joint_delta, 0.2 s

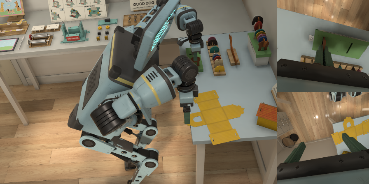R joints 49 136 20 108 -34 102 -153, 328 -354 327, 0 0 -100, 0 100 0, 110. L joints 146 56 -96 125 -76 92 -110, 429 234 78, 2 0 -100, -1 100 0, 4. Torso joints 261. Base. Camera 271 -1170 1268, -10 70 -71, 99 2 -12

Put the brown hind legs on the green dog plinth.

L491500496499493496498497 B500500500
